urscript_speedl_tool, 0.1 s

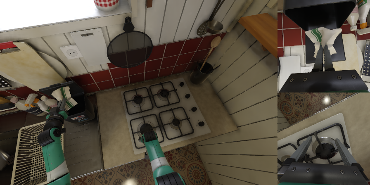R 54 851 63, 0 100 0, -97 0 23, 80. L -435 629 265, -28 45 85, -95 -1 -31, 3. Base. Camera 924, 0 89 45, 100 0 0

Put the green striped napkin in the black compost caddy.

speedl(in_tool([0.000, 0.000, 0.000, 0.00, 0.00, 0.00]), a=5) # right
rq_move(0) # right
speedl(in_tool([0.044, -0.001, 0.036, 0.02, 0.19, -0.02]), a=5) # left
rq_move(255) # left
set_base([0.000, 0.000, 0.00])
